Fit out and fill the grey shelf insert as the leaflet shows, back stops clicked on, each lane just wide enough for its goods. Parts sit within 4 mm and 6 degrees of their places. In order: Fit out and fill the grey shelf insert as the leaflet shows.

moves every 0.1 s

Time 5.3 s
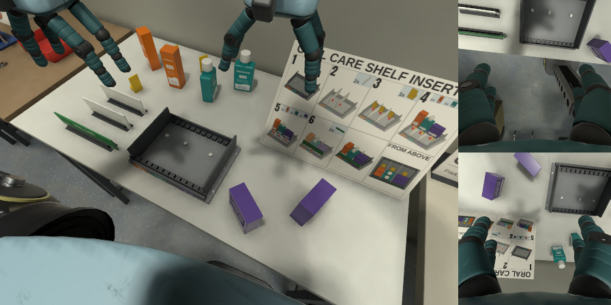C558 R516550321500600500407500537112t519434631i519566631m481566631r481434631e570510269 L442552326500600500593500463112t519566631i519434631m481434631r481566631e391513272 E522557

R501499498 L501499498
R501497498 L501497498
R501490498e499491501 L501490498e500491501
R501481498e499482501 L500480498e500481501
R501471498e499474501 L500471498e500473501
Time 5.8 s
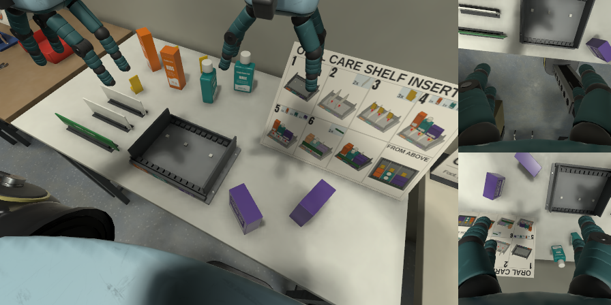C558 R516550321500600500407500537112t519434631i519566631m481566631r481434631e570509269 L442551326500600500593500463112t519566631i519434631m481434631r481566631e391512272 E522557

R501466498e498471500 L500466498e501469501
R500466498e497470500 L501466498e502469501
R500469499e498471500 L501469499e501470501
R500476499e500473501 L501476499e499473501
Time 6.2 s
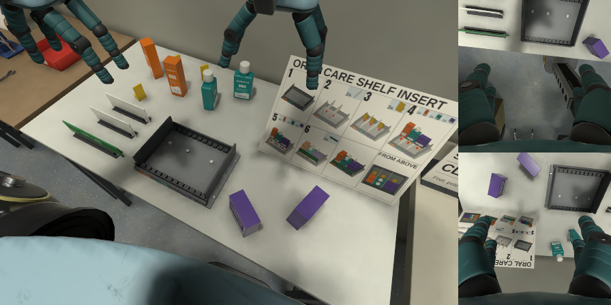C557 R516549321500600500407500537112t519434631i519566631m481566631r481434631e570510269 L442550326500600500593500463112t519566631i519434631m481434631r481566631e391512272 E522557

Re501482501 L501485499
hold
hold
hold
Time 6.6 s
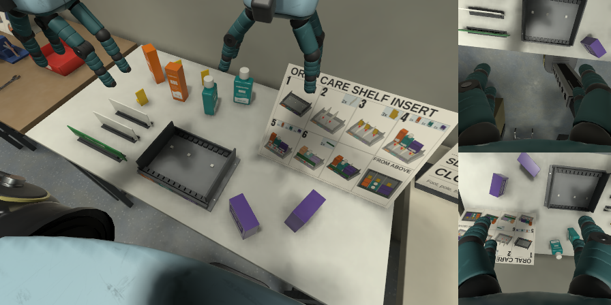C558 R516550321500600500407500537112t519434631i519566631m481566631r481434631e570510269 L442552326500600500593500463112t519566631i519434631m481434631r481566631e391513272 E522557

hold
L500499499
R501499498 L496498501501497499500
L490498506502492496500
L481498513502486493500
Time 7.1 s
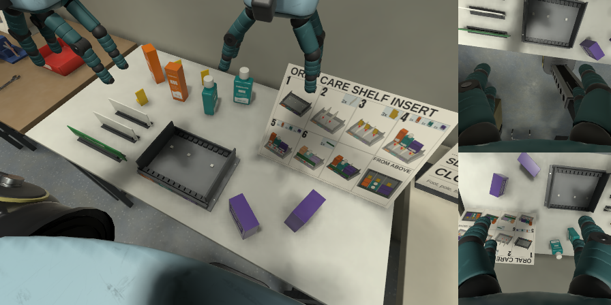C558 R516550321500600500407500537112t519434631i519566631m481566631r481434631e570510269 L441552327501600500594499465112t519566631i519434631m481434631r481566631e390514271 E522557

L471499519502480490500e486523497
L462503525502474488500e484530498
L455509529501470486500e482538501
L452517533499466485500e484542505
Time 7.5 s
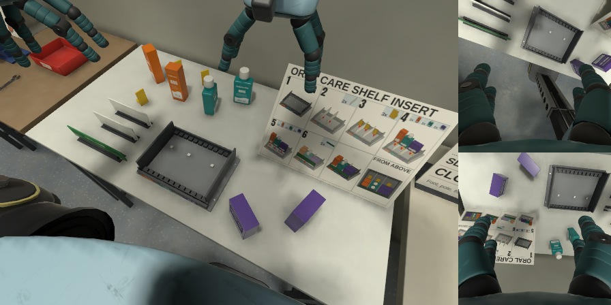C558 R516550321500600500407500537112t519434631i519566631m481566631r481434631e570510269 L429553336517599505599484495112t519566631i519434631m481434631r481566631e386522270 E522557

L452526535496465485500e486547511
L455535538493464486500e491548519
L462543540491465489500e496547527
L471549541488466493500e501543532
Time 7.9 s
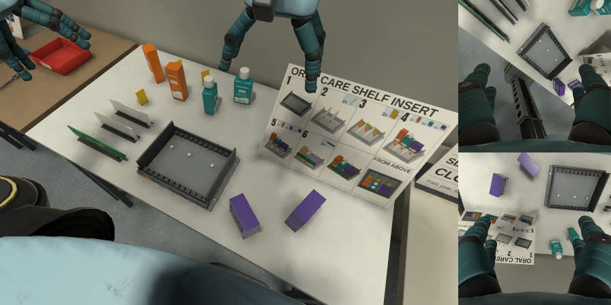C557 R516550321500600500407500537112t519434631i519566631m481566631r481434631e570510269 L415564349531595506589469534112t519566631i519434631m481434631r481566631e382537275 E522557

L479550541487469497500e506535537
L486546541487471502500e511525541
L490538540488473507500e516517542
L492529537490475511500e520510542
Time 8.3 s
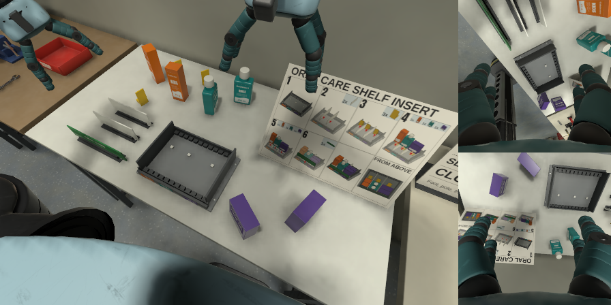C558 R516550321500600500407500537112t519434631i519566631m481566631r481434631e571510269 L409578362529596501573477564112t519566631i519434631m481434631r481566631e385547286 E522557

Re498499500 L490519533492476514500e520499537
L487509529494478516500e520492531
L483498525497479518500e519483526
L480490521498480518500e517481522
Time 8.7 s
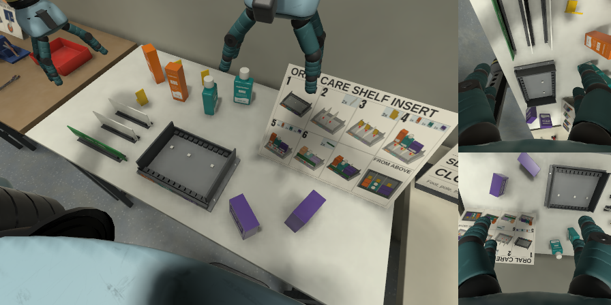C558 R516550321500600500407500537112t519434631i519566631m481566631r481434631e570510268 L405582372513599498558493581112t519566631i519434631m481434631r481566631e391546297 E522557

L481486515500484516500e513484514
L485487510501488512500e510487511
L490491505501492508500
L495494502
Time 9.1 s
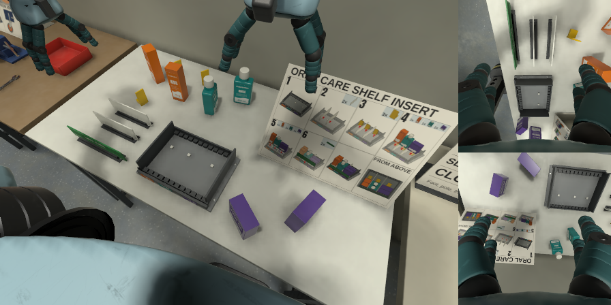C558 R516550321500600500407500537112t519434631i519566631m481566631r481434631e570510268 L400579376501600499547500588112t519566631i519434631m481434631r481566631e394542301 E522557

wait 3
L501499498
hold
hold
L501498496
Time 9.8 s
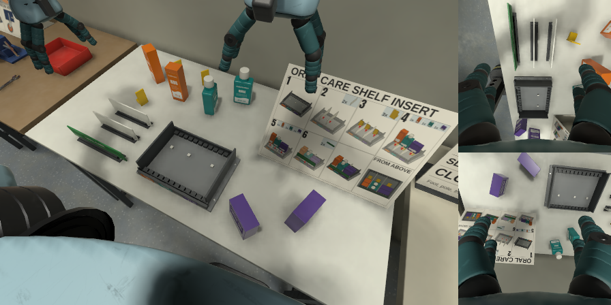C558 R516550321500600500407500537112t519434631i519566631m481566631r481434631e570510268 L400579376500600500547500588112t519566631i519434631m481434631r481566631e395541301 E522557

hold
hold
hold
hold
R508502494t500511500i500490500m500490500r500510500 L501506498t500489500i500511500m500511500r500489500
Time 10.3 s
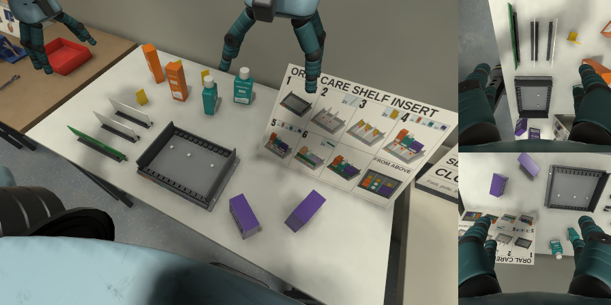C558 R516550321500600500407500537112t519434631i519566631m481566631r481434631e570510268 L400578375500600500547500589112t519566631i519434631m481434631r481566631e394541301 E522557

R517505488t500512500i500488500m500488500r500512500 L501515498t500488500i500512500m500512500r500488500
R531510481t500511500i500489500m500489500r500511500 L501530498t500489500i500511500m500511500r500489500
R542513475t500510499i500490499m500490499r500510499 L502543498t500489499i500511499m500511499r500489499
R551517469t500511500i500489500m500489500r500511500e554505477 L502555498t500489500i500511500m500511500r500489500
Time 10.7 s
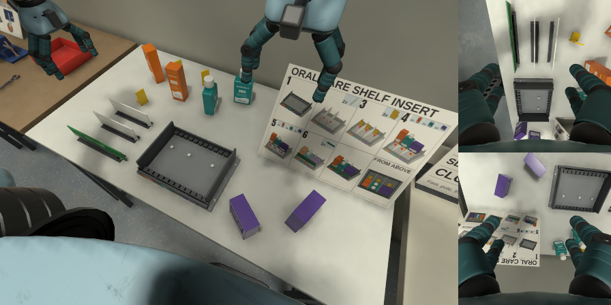C558 R522552318500600500407500537092t519446631i519554632m481554632r481446632e580510265 L400584375500600499547500588092t519554631i519446631m481446631r481554631e394543300 E522557

R557519466t500511500i500489500m500489500r500511500e557507470 L501562498t500488500i500511500m500511500r500489500
R559520463t500512500i500488500m500488500r500511500e556510466 L500566498501500500500t500488500i500512500m500512500r500488500
R561521463t500512500i500489500m500489500r500511500e554514462 L500567498t500488500i500512500m500512500r500488500
R561521462t500512500i500489500m500489500r500511500e551518459 L500566498t500488500i500512500m500512500r500488500
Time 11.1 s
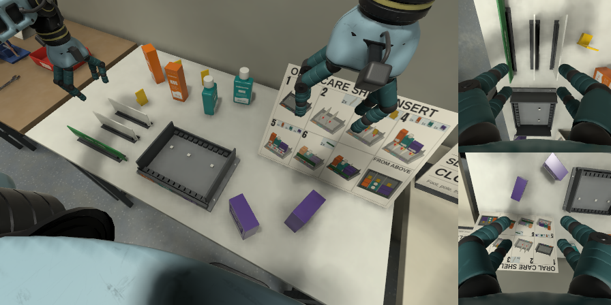C558 R541559306500600501407499537061t519463631i519540631m481540631r481459631e599513255 L400607375500600499547501588061t519537631i519460631m481460631r481540631e392547299 E522557

R561521463t500512500i500489500m500489500r500511500e548521455 L501564498t500488500i500512500m500512500r500488500
R561521463t500511500i500488500m500488500r500512500e544523452 L500558498t500490500i500512500m500512500r500488500
R562521463t500506500i500489500m500489500r500511500e540526449 L500550498t500495500i500507500m500507500r500493500
R562521462t500504500i500494500m500494500r500506500e535529447 L500538498t500497500i500506500m500506500r500494500
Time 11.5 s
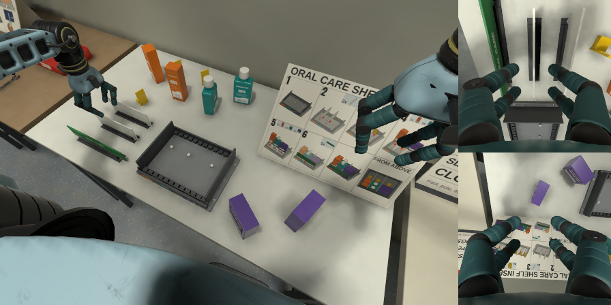C558 R561566295499600501407499537036t519476631i519528632m481528632r481472632e614520239 L400627375500600499547501588036t519525631i519473631m481473631r481527631e394551302 E522557

R561521462i500498499m500498499r500502499e531532444 L500526498t500497499i500505499m500505499r500495499
R561521462t500505499i500493498m500493498r500507498e525534443 L501515498t500491497i500513496m500513496r500487496
R561521463t500500499i500498500m500498500r500502500e519535442 Lt500496500i500505499m500505499r500495499
R561521463t500499500 Lt500502501i500499501m500499501r500501501
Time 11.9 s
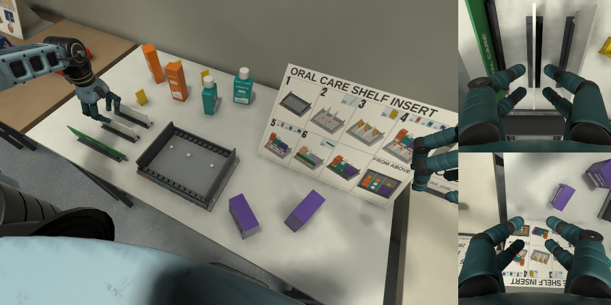C558 R577572285499600501407499537028t519479631i519523631m481523631r481477631e623531220 L400634375500600499547500588023t519519630i519481630m481481630r481519630e395552303 E522557

R559521464
R553519467 L500499499i500496501m500496501r500504501
R546517472
R537513478
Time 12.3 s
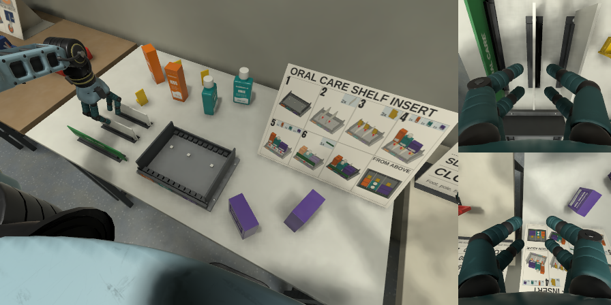C557 R597580273499600501407499537030t519477631i519523631m481523631r481477631e624542203 L400634376500600500547500588030t519523631i519477631m481477631r481523631e395552304 E522557

R528509483
R518505489
hold
R504501497
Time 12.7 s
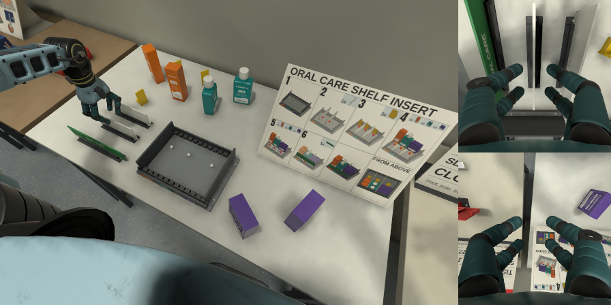C557 R604582269500600500407500537030t519477631i519523631m481523631r481477631e623546197 L400634376500600500547500588030t519523631i519477631m481477631r481523631e395552304 E522557

R501500498
hold
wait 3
R500499498 L500499500
hold
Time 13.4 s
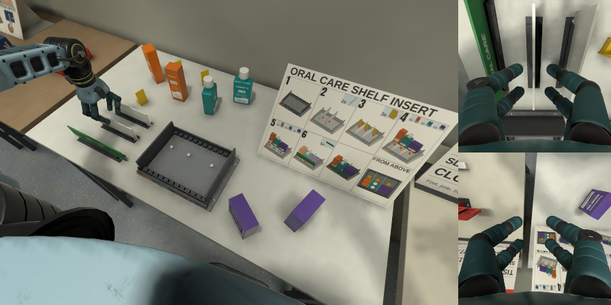C557 R604582269500600500407500537030t519477631i519523631m481523631r481477631e623546197 L400634376500600500547500588030t519523631i519477631m481477631r481523631e395552304 E522557

hold
R500500498 L500499499
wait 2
L499505497t500495500i500505500m500505500r500495500
L499511496500500501500
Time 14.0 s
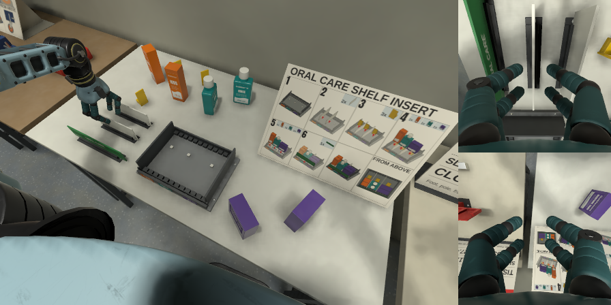C557 R604582269500600500407500537030t519477631i519523631m481523631r481477631e623547197 L399634376500600500547500588029t519522631i519478631m481478631r481522631e395552304 E522557

L499518496t500495500i500505500m500505500
L500521498t500495500i500505500m500505500r500495500
L500520499t500495500i500505500m500505500r500495500
L500516499t500495500i500505500m500505500r500495500
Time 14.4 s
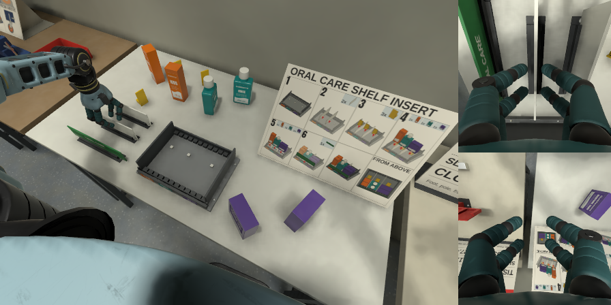C557 R604582269500600500407500537030t519477631i519523631m481523631r481477631e623547197 L399640375499600500547501588016t519516631i519484631m481484631r481516631e397554305 E522557

L500510498t500495500i500505500m500505500r500495500
Lt500495500i500505500m500505500r500495500
Lt500495500i500505500m500505500r500495500
Lt500495500i500505500m500505500r500495500
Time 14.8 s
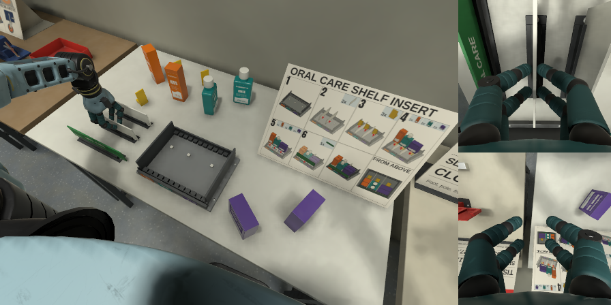C557 R604582269500600500407500537030t519477631i519523631m481523631r481477631e623547197 L399643375499600500547500588004t519510631i519489631m481489631r481511631e397555306 E522557

Lt500495500i500505500m500505500r500495500
Lt500500499i500501500m500501500r500495500
Lt500493497i500509496m500509496r500491496
Lt500482490i500526484m500526484r500476485
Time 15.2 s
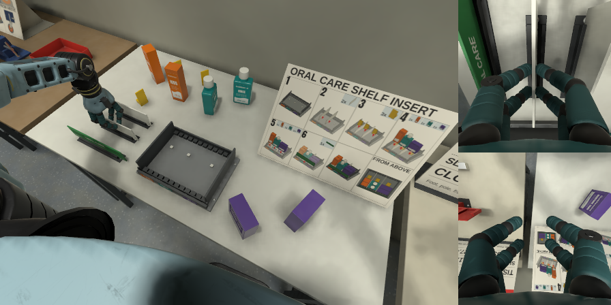C557 R604582269500600500407500537030t519477631i519523631m481523631r481477631e623547197 L399643375499600500547500588001t519508631i519491632m481491632r481508632e397555306 E522557

L500495499t500476485i500535475m500535475r500467475
L500487499t500482489i500528482m500528482r500474483
L503475498500502500500t500486493i500523487m500523487r500480488
L508461495500505500500t500489495i500519490m500519490r500483491
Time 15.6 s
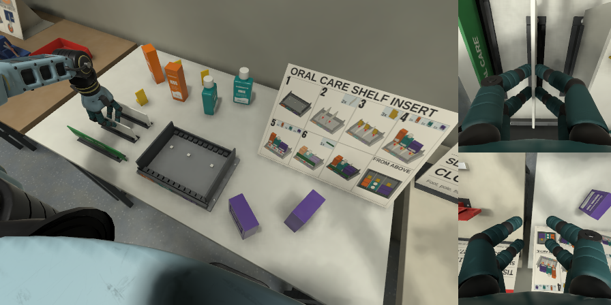C558 R604582269500600500407500537030t519477631i519523631m481523631r481477631e623547197 L399640375499600500547500588000t519506630i519492631m481492631r481506630e396554305 E522557

L519454489500512500500t500491496i500517492m500517492r500486493
L534456481500520500500i500515493m500515493r500488494
L546462474500528500500t500492497i500513494m500513494r500489495
L554468470500533500500t500493497m500512494
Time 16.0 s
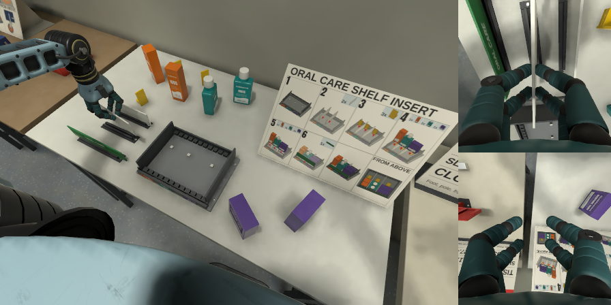C557 R604582269500600500407500537030t519477631i519523631m481523631r481477631e623547197 L408627371499600501562500578000t519507631i519492631m481492631r481507631e391551298 E522557

L558473468499536500500i500512494r500490495
L560477467499538500500t500493497i500511495m500511495
L562482466499538500500t500494497r500491495
L563487465499539499500m500510495
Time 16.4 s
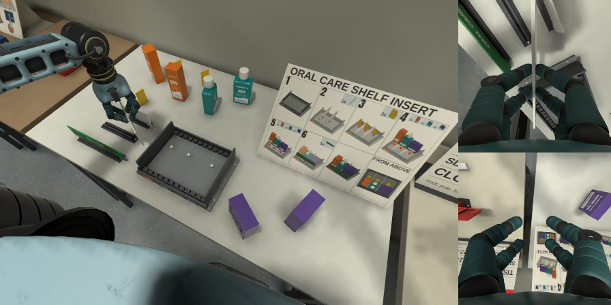C557 R604582269500600500407500537030t519477631i519523631m481523631r481477631e623546197 L426619361499600501588501548000t519507631i519492631m481492631r481507631e389550295 E522557

L563493465499539499500r500491496
Re500500501 L563498465499539500500e510494515
L563504465499539500500t500494498i500510495m500509496e514493520
L563509465499539500500e519492525
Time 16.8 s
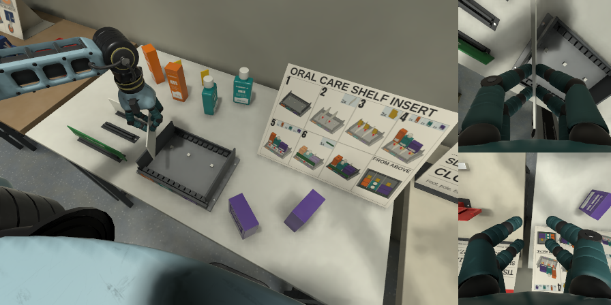C557 R604582269500600500407500537030t519477631i519523631m481523631r481477631e623547197 L447618350499600502600501507000t519507631i519492631m481492631r481508631e391549299 E522557

L561513465499539499500
L560516465499538499500
L552521469499533499500
L540528476499525499500
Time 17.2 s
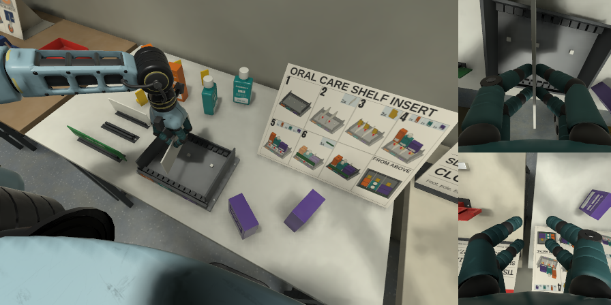C557 R604582269500600500407500537030t519477631i519523631m481523631r481477631e623547197 L465622340499600502594502466000t519507631i519492631m481492631r481508631e399548308 E522557

L526531484499517499500
L514528491
L506520495500504499500
L501511497
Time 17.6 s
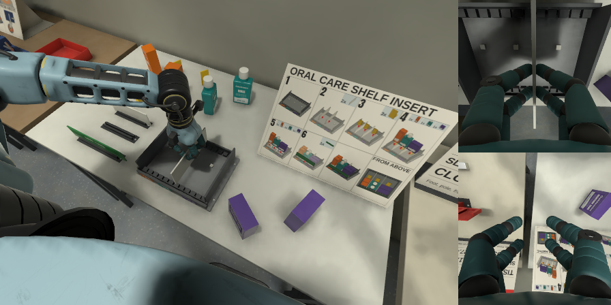C557 R604582269500600500407500537030t519477631i519523631m481523631r481477631e623547197 L472631336499600501588501453000t519507631i519492631m481492631r481508631e404550312 E522557

hold
hold
hold
hold
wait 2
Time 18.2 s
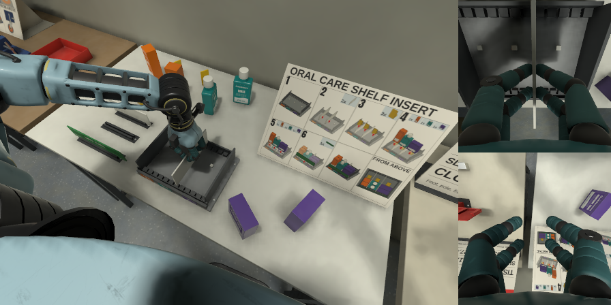C557 R604582269500600500407500537030t519477631i519523631m481523631r481477631e623547197 L472632336500600501588501453000t519507631i519492631m481492631r481508631e404550313 E522557

L499500500
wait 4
L499502499501501499500
L499504499
L498506499501501499500
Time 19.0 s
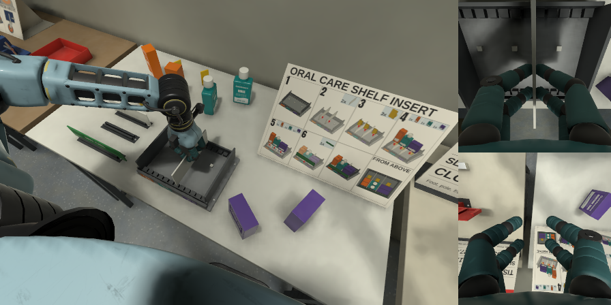C557 R604582269500600500407500537030t519477631i519523631m481523631r481477631e623547197 L472633336500600502588501452000t519507631i519492631m481492631r481508631e404550312 E522557

L499507500
L499507501
L500506501
L501506501
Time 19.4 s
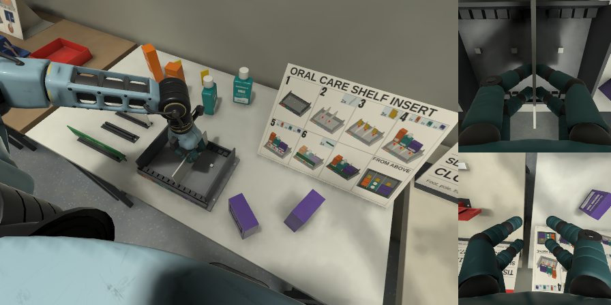C557 R604582269500600500407500537030t519477631i519523631m481523631r481477631e623547197 L472636337501600502588500452000t519507631i519492631m481492631r481508631e404551313 E522557

L501506501
L501506501
L500506501
L500506500
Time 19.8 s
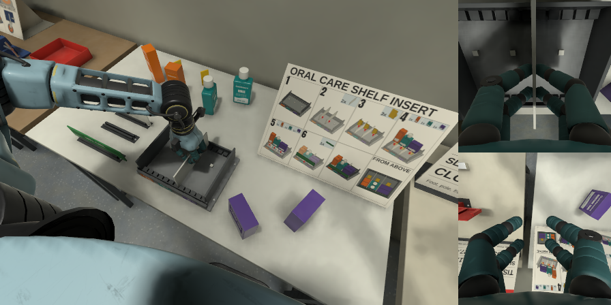C557 R604582269500600500407500537030t519477631i519523631m481523631r481477631e623547197 L472638337501600502588500452000t519507631i519492631m481492631r481508631e405552314 E522557

L499507500
L499507499
L499506499
L499505499
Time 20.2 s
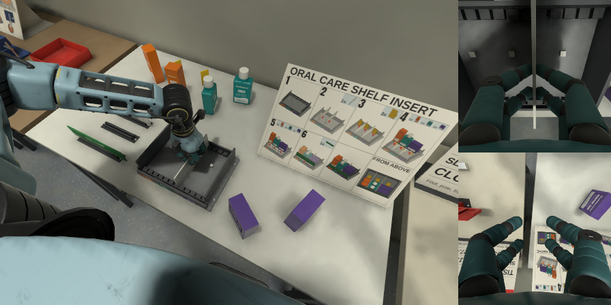C557 R604582269500600500407500537030t519477631i519523631m481523631r481477631e623547197 L472640337501600502588500452000t519507631i519492631m481492631r481508631e406552314 E522557

L499504498
L499503498
hold
hold
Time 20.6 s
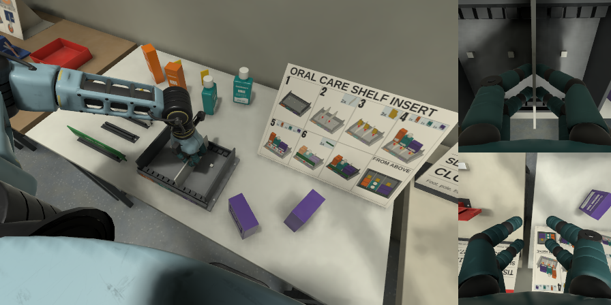C557 R604582269500600500407500537030t519477631i519523631m481523631r481477631e623547197 L472641337501600502588500452000t519507631i519492631m481492631r481508631e406553314 E522557

hold
Lt500502500i500498500m500498500r500502500
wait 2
Lt500502500i500498500m500498500r500502500
Lt500502500
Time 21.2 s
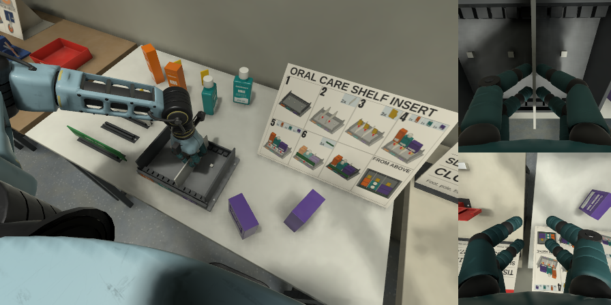C557 R604582269500600500407500537030t519477631i519523631m481523631r481477631e623547197 L472641337501600502588500452005t519510631i519489631m481490631r481510631e406553314 E522557

Lt500503500r500502500
Lt500503500i500498500m500498500
Lt500503500i500498500m500498500r500502500
Lt500503500i500498500m500498500r500502500
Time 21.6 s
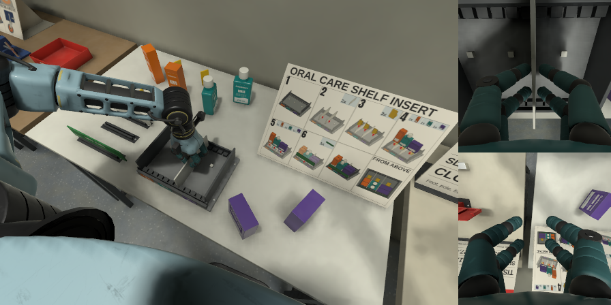C557 R604582269500600500407500537030t519477631i519523631m481523631r481477631e623547197 L472641337501600502588500452010t519513631i519487631m481488631r481512631e406553314 E522557

Li500498500m500497500r500503500
Li500498500r500503500
hold
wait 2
L500492499
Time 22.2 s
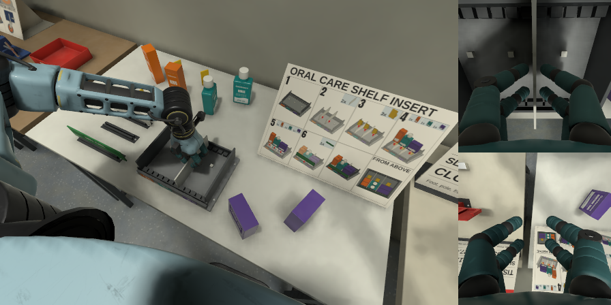C557 R604582269500600500407500537030t519477631i519523631m481523631r481477631e623547197 L472641337501600502588500452014t519515631i519485631m481485631r481515631e406553314 E522557

L499483500500499500500e496492498
L493470503500495500500e490489493
L485462508500489500500e485487486
L471467515500478500500
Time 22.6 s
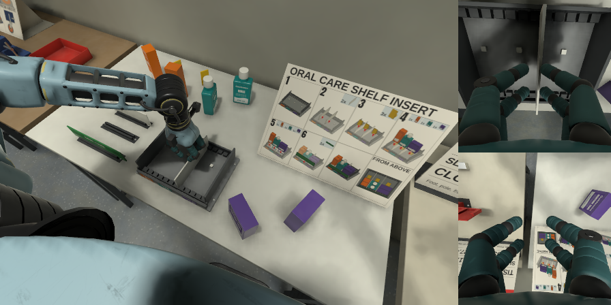C557 R604582269500600500407500537030t519477631i519523631m481523631r481477631e623547197 L469632338501600503591500458014t519515631i519485631m481485631r481515631e403550312 E522557

L459478522500469500500
L450490527499462500500
L446497529499460500500
L444500530499459501500
